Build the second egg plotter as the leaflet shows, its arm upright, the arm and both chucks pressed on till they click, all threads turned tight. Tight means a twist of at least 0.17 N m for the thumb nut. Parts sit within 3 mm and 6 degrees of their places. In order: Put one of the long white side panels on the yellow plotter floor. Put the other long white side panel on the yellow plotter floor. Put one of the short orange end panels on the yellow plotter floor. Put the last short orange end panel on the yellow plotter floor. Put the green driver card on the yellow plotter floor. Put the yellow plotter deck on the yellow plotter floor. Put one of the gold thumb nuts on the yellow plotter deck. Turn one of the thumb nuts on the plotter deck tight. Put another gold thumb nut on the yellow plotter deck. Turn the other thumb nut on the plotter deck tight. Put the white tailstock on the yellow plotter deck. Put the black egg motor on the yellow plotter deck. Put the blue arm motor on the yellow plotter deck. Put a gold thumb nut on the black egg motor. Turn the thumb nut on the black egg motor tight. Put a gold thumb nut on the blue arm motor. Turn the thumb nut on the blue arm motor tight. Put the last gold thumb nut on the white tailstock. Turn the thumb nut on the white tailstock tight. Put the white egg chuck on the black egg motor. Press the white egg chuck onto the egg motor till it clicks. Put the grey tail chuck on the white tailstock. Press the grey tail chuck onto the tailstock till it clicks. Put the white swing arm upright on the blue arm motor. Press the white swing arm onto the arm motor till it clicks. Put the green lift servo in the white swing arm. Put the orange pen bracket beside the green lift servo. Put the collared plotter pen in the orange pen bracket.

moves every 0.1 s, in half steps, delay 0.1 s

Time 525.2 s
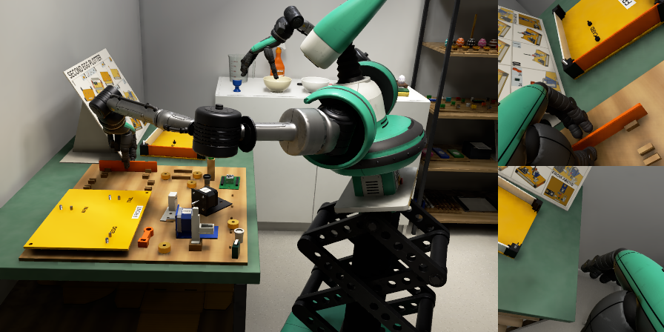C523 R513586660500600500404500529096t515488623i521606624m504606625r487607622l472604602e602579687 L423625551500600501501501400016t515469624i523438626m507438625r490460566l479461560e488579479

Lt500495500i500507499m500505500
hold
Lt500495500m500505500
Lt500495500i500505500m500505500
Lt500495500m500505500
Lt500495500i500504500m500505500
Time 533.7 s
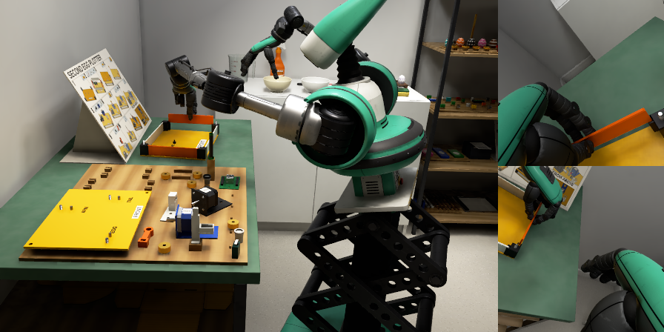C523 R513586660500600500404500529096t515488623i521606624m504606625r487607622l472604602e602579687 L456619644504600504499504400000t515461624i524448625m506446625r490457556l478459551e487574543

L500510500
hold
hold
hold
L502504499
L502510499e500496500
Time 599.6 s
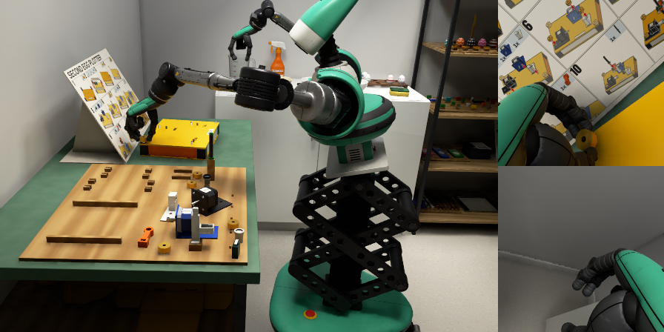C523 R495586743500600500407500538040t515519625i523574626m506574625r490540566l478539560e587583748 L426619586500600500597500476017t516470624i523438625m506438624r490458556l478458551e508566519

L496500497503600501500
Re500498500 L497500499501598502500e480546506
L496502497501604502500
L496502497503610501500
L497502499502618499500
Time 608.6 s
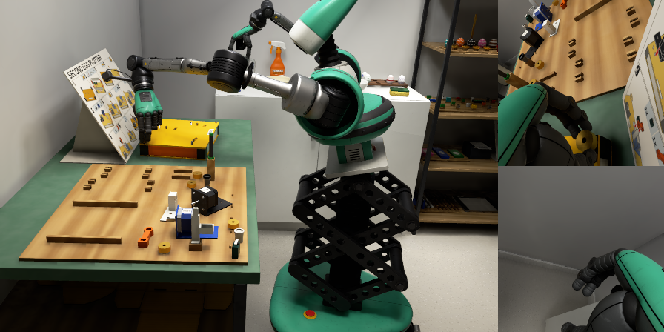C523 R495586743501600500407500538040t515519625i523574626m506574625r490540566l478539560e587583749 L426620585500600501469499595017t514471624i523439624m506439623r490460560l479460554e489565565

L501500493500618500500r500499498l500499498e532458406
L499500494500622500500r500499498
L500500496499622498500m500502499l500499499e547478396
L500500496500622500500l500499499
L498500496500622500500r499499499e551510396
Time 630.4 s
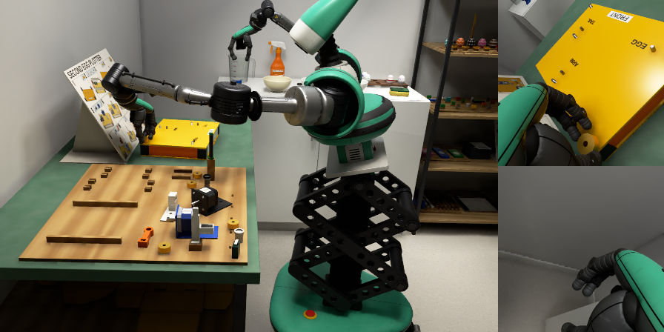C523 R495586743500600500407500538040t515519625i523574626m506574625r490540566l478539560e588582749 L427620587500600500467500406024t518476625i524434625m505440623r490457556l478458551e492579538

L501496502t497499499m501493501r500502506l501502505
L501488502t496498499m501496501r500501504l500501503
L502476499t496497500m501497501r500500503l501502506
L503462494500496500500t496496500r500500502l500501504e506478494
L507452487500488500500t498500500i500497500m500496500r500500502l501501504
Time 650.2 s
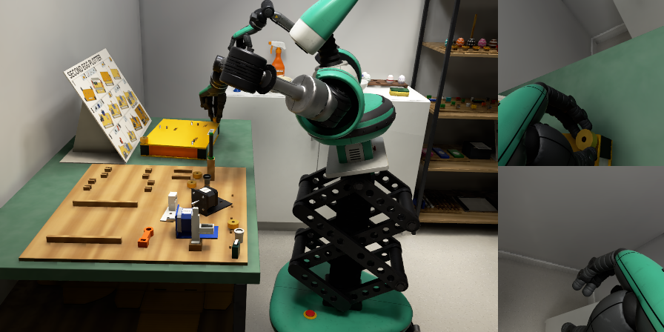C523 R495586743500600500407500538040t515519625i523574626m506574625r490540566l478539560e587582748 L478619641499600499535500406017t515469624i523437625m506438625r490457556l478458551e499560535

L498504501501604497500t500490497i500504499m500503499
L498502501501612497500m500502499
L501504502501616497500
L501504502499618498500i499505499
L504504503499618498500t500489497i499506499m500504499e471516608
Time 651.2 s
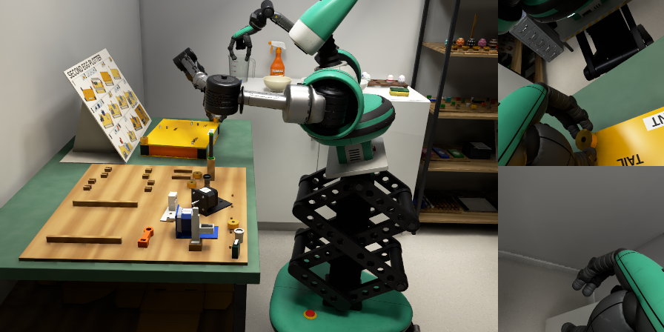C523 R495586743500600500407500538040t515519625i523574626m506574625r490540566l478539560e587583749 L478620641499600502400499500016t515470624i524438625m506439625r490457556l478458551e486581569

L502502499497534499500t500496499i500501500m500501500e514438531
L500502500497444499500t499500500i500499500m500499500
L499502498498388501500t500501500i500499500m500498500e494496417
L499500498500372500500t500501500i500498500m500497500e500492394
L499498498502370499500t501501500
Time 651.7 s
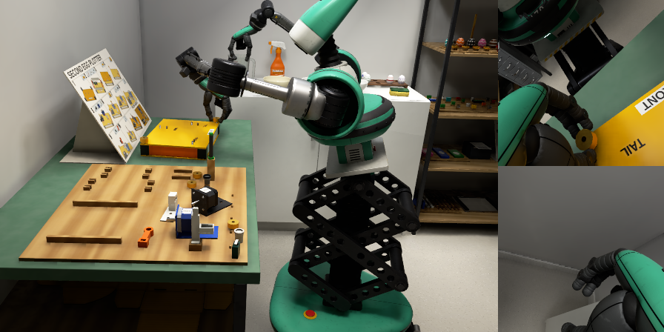C523 R495586743500600500407500538040t515519625i523574626m506574625r490540566l478539560e587583749 L478620641499600500400499505019t514471624i524437625m506438625r490457556l478458551e488571571

L500496500502370499500e521478382
L500496500502372499500
L500494500502372499500e544452404
L502496499504376498500i500499500m500499500r500501502l500501501
L502496499504382500500r500502502l500501502e558418451
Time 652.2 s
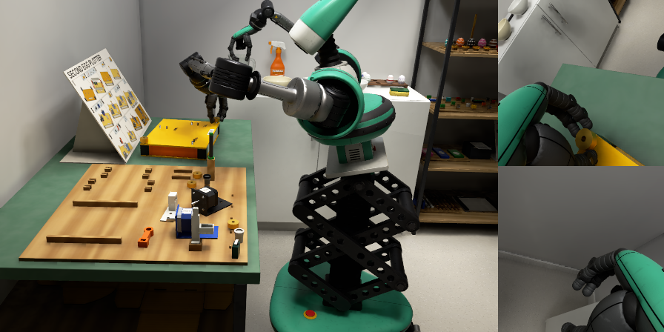C523 R495586743501600500407500538040t515519625i523574626m506574625r490540566l478539560e587582748 L477620641499600499450499413022t515472624i524435625m506436625r490457556l478458551e493565545

L502496499503392501500r500502502
L501496502503400501500i499499500m500499500r500501504l501501504e572374525
L502496504502406499500t500501500m501499500
L500496500502418499500l500500503e598364595
L499498498500428500500r500500502l500500502e581408584
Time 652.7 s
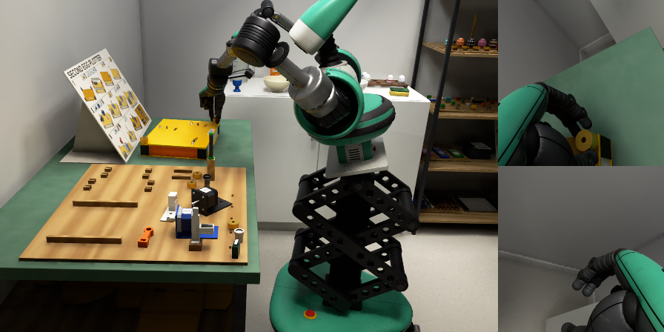C523 R495586743500600500407500538040t515519625i523574626m506574625r490540566l478539560e587582748 L478620641500600500538500407024t515473624i524434625m506434625r490459560l478460555e509539544

L498498496500436500500m500499500r500501503e546454553
L499500498500438500500l500500502e516484530
L497498499501424502500r500501503e496494531
L500500500498402501500r500500502e471512540
L501498502501384502500r500500502l501500501e447532549
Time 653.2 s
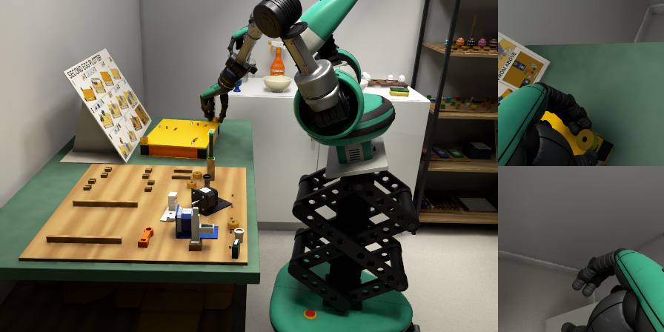C523 R495586743501600500407500538040t515519625i523574626m506574625r490540566l478539560e587582748 L477620640500600500583500445025t515473624i523434625m506433625r490460564l478460558e519527557

L500502500500376500500e425556560
L500502500500372500500e416578567
L502502499499372498500l500501501e418590573
L502502499499372498500
L502500499499372498500e485536587
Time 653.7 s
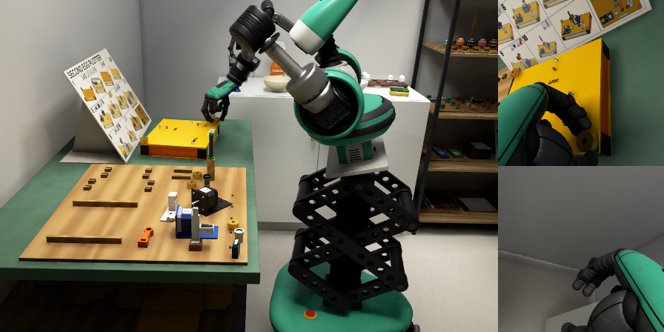C523 R495586743501600500407500538040t515519625i523574626m506574625r490540566l478539560e587583748 L477620640499600501589500545025t514474624i523434625m506433625r490460566l479460559e503541571

L504500500499398498500i500504500m500504500
L504500500499442498500t501495499i500502500m500502500
L502502499499478498500t501489498i500504499m500504499r500500497l501500498
L499502498499494498500t502483496i499507498m500506498
Lt502483496r500500497l501499497
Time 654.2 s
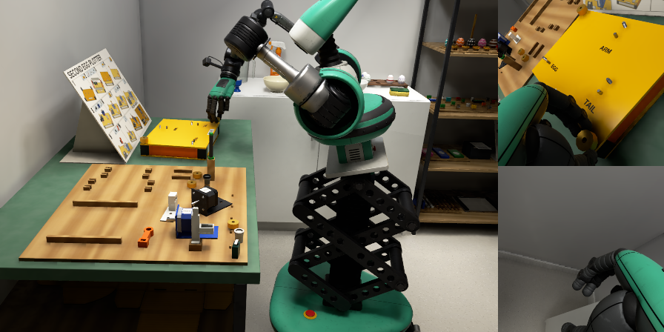C523 R495586743500600500407500538040t515519625i523574626m506574625r490540566l478539560e587582748 L478620640499600500539500592020t515472624i523436625m506436625r490460566l478461559e501546584

Lt502484495i499506498m500506498r500500497l501499497
Lt502484495i499507498r500500497
L501500497500508500500r500500497l500500498
L498500496500544500500r500500497l500500498e505484475
L497502495500586500500l500500498
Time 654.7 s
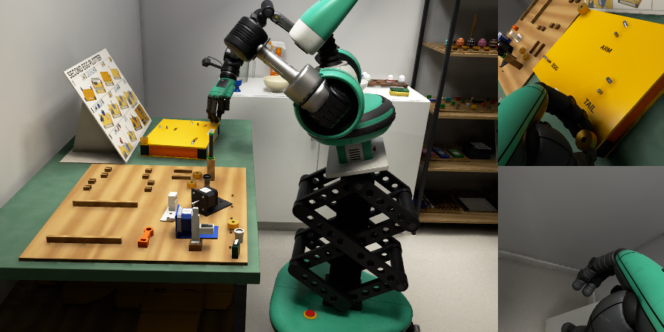C523 R495586743500600500407500538040t515519625i523574626m506574625r490540566l478539560e587582748 L478620641499600500540500592017t515470624i523438625m507438624r490460561l479460555e501547585

L497502495500612500500i499506498r500499497l500499498
L498500496500618500500e501484409
L496502497499620498500
L496502497498620501500t500484495r500499499l500499498e500508389
L496500497500618500500
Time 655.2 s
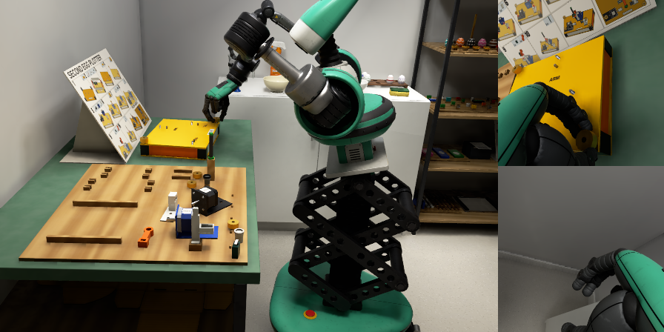C523 R495586743500600500407500538040t515519625i523574626m506574625r490540566l478539560e587582748 L478620640500600501596500528017t516470624i523438625m507438624r490459557l478459552e501543567

L497500499500618500500e500538385
L497502499500616500500r500499499
L499502498501614502500e504550410
L499502498501606502500
L497500499503598501500
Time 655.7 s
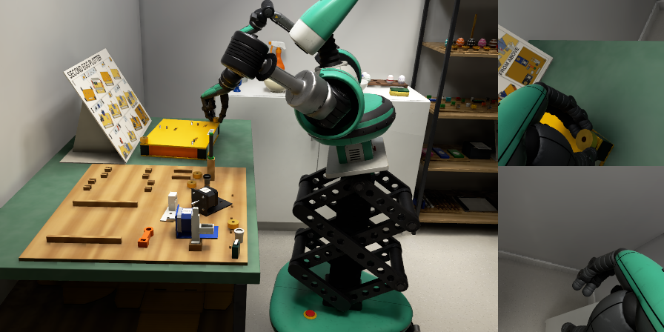C523 R495586743500600500407500538040t515519625i523574626m506574625r490540566l478539560e587582748 L478620640500600499576500435017t516470624i524438625m507438624r490458556l478458551e500552541

L498500501502594499500
Re500500500 L498502501502596499500e469598485
L498502501500598500500e460616505
L497502499502606499500
L497502499502614499500
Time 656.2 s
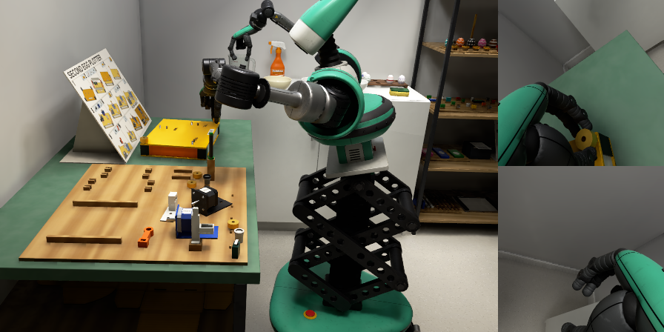C523 R495586743500600500407500538040t515519625i523574626m506574625r490540566l478539560e587582748 L477620640499600499503499400017t516469624i524437625m507438624r490458556l478458550e495571535

L498502501502618499500
L501502502502618499500e466528595
L503502501499620498500
L503504501499620498500e482496611
L503504501499620498500
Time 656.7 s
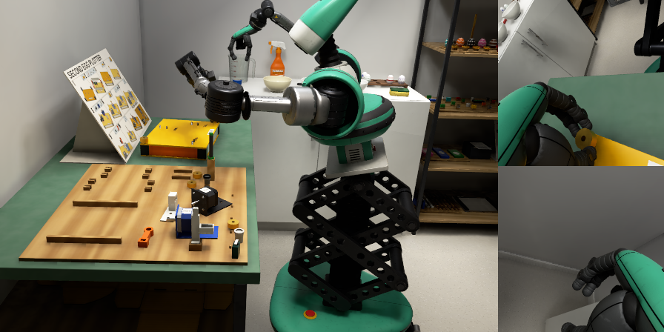C523 R495586743500600500407500538040t515519625i523574626m506574625r490540566l478539560e587582748 L477620641499600501418500443016t515468623i524437625m506437625r490458556l478458550e487582554

L504502498500618500500e497484606
L504502498500618500500e507464594
L504502498498608501500t500488497i499505499m500505498r499499500e517432579
L502500499498534501500t500495499i500502500m500502500r500499500e513442529
L502500499500446500500t501500500i500499500m500499500r500501500e502470465
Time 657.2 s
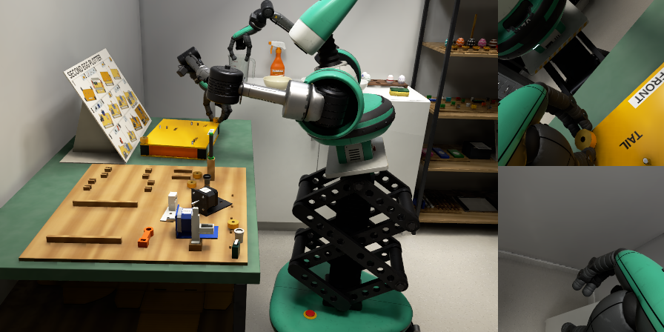C523 R495586743501600500407500538040t515519625i523574626m506574625r490540566l478539560e587582748 L478620641500600501407500537017t514469624i523438625m506437624r490458556l478458550e488575578

L499502498502390499500t500501500i500498500m500498500r500501500
L499502498502376499500m500498500e500492394
L497498499502372499500
L500496500502372499500t501500500e521478382
L499496498503372501500
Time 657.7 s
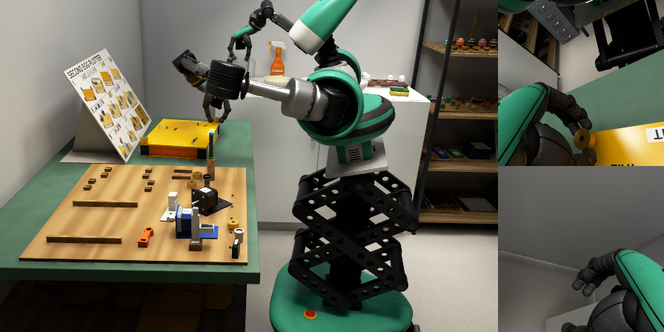C523 R495586743501600500407500538040t515519625i523574626m506574625r490540566l478539560e587582748 L477620641499600500408499462021t514471624i524436625m507435625r490458556l478458550e488570560

L499496498503374501500e545454401
L500496500503378501500
L500494500503384501500e558416451
L500498500504394503500
L500496500504402503500e572380521
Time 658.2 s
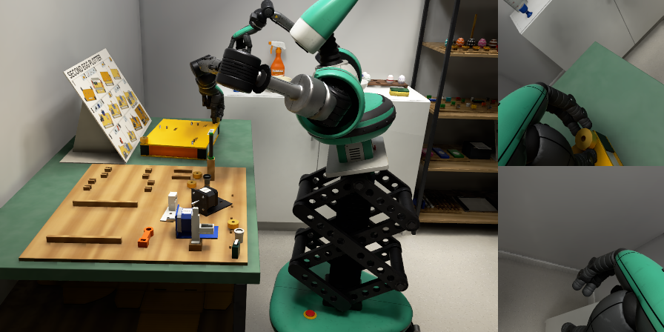C523 R495586743500600500407500538040t515519625i523574626m506574625r490540566l478539560e588582748 L477620640500600499489499401021t514471624i524435625m507435625r490458556l478458550e498557539

L501494502501410502500i500501499
L503494501501418502500e598362595
L502498499501430502500e581402588
L499498498498436501500t501499499e547448559
L499500498500436500500e516482535
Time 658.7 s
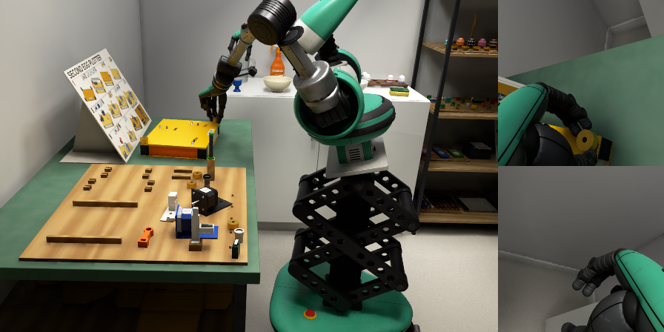C523 R495586743500600500407500538040t515519625i523574626m506574625r490540566l478539560e587582748 L478620641500600501560501420022t514472624i524436624m507435625r490458556l478458550e518528552

L496500497500420500500e497496533
L499500498501400502500t500499500e471514540
L501500502500384500500e443536551
L502500504500376500500t501500501i500497501r500501510l501503509e424558561
L501502502500372500500t501496500i500499501m500502500r500501509l501503508e414580568
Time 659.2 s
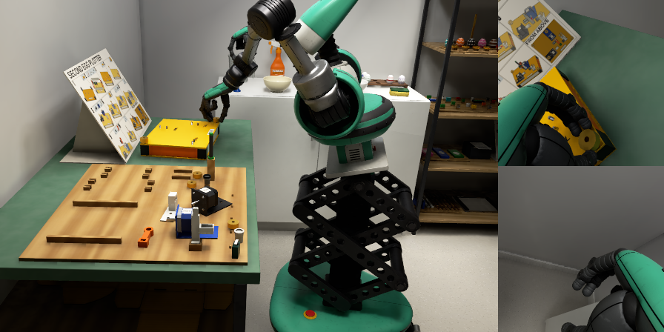C523 R495586743500600500407500538040t515519625i523574626m506574625r490540566l478539560e587582748 L477620640500600501599500483022t514473624i524436624m507435625r490458556l478458550e515529562

L502502499499372498500t501500501i500498501m500498501r500501507e422588575
L502502499499372498500r500500502l500500503
L504502498498372496500t502499500m500500501r500500501e488534588
L504500500497400499500t501497499m500501500r500500501
L503500501499446498500t502491498i500502500m500503499l500500499
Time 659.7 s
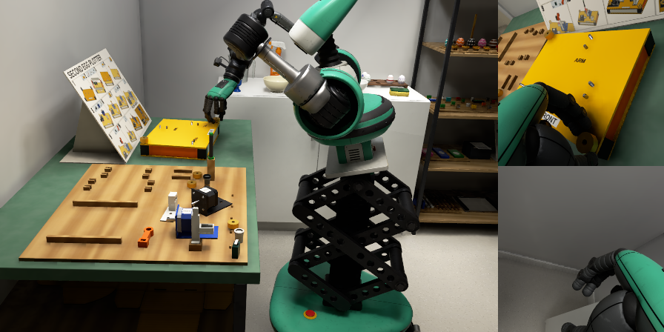C523 R495586743500600500407500538040t515519625i523574626m506574625r490540566l478539560e587582748 L477620640499600501560500580026t514475625i524433625m507434626r490460565l479461559e501545580

L502500499499480498500t502486497i499505499m499505498r500500497l500500497
Lt502481495i499508498m499507497l501500497
Lr500500497l501499497
Li499505499m500506498r500500497l501499498
Ll501500498
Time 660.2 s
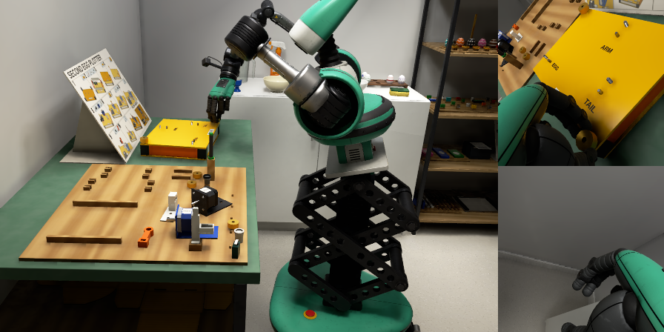C523 R495586743500600500407500538040t515519625i523574626m506574625r490540566l478539560e587582748 L478620640499600500538500592017t515470624i523438624m506438624r490460563l479461557e501546585

L498500496499512498500t501483495r500500497l500500498
L497502495499550498500r500500497l500500498
L497504495500590500500t501484495i500504499m500505498l500500498
L497502495500612500500t501485496i500503499m500504499r500499497l500499498e504476421
L497502495500618500500t501486496i500502499m500503499
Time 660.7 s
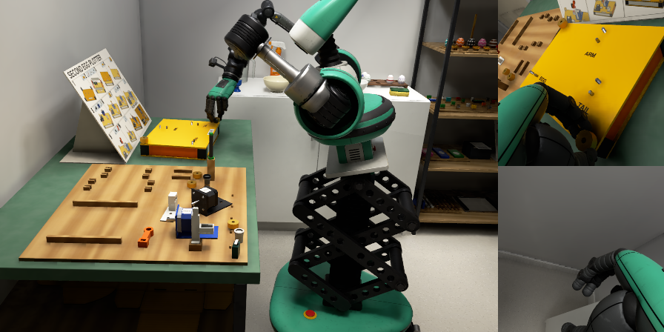C523 R495586743500600500407500538040t515519625i523574626m506574625r490540566l478539560e587582748 L478620640499600500564500577017t515470624i523438625m506439624r490460559l479460553e501545580

L497502495499620498500t500487496i500501499l500499499
L497502495499620498500t500488497m500502499r499499499l500499499e498512386
L496502497500618500500t499488497
L496502497501618502500t499486496i499503500m500503499r499499499e503536385
L496502497500616500500t499484495i499504499m500504498r500498499
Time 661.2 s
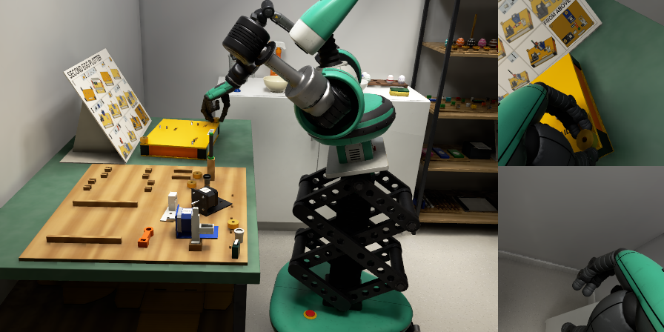C523 R495586743500600500407500538040t515519625i523574626m506574625r490540566l478539560e587582748 L478620640500600500599500486018t516471624i524437624m506438624r490458556l478459551e501545555

L496502497500614500500t499484495
L497502499500606500500e498556433
L497502499503598501500m500505498
L497502499503594501500t498485495i499506498m500506498e484568470
L498502501502594499500e469602485
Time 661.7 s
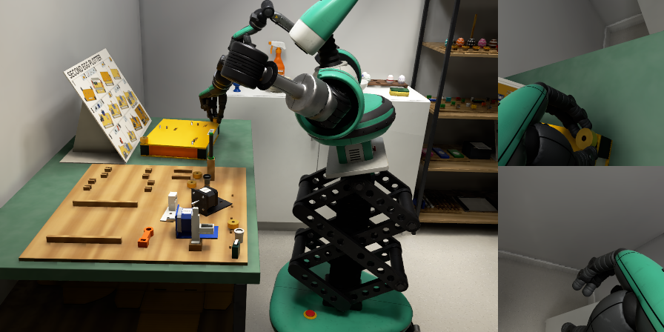C523 R495586743500600500407500538040t515519625i523574626m506574625r490540566l478539560e587583748 L478620640500600499548499412017t516469624i523436625m506437624r490457556l478458551e500557536

L498502501502598499500e461614507
L497504499501606497500
L496502500502614499500
L498502501502618499500
L501504502502620499500e468528594
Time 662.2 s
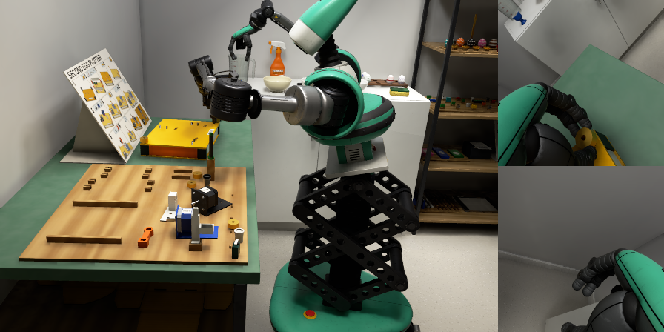C523 R495586743500600500407500538040t515519625i523574626m506574625r490540566l478539560e587582748 L477620640499600500464500407017t515468624i524436624m506437625r490457556l478458551e491579540

L503504501499620498500
L503504501499620498500e482494611
L503504501499620498500
L504502498500618500500e498482603
L504504498500618500500e508464593
